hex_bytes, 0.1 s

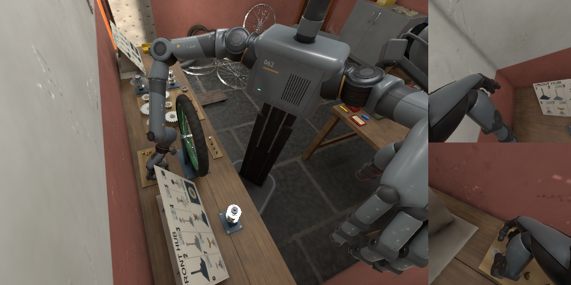R -227 859 452, 22 93 -28, -90 9 -44, 14, tips 18 25 107, 26 67 109, 6 44 75, -13 40 67. L 211 251 94, 0 100 0, 56 0 83, 96, tips 17 13 122, 29 -106 123, 6 -107 125, -18 -107 121. Base. Camera 892, 4 79 62, 100 -5 0

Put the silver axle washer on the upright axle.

7EA806851800800800D94800800800800800800800800800800800800800800800800800800000800800800800800800800800800800800800800800800
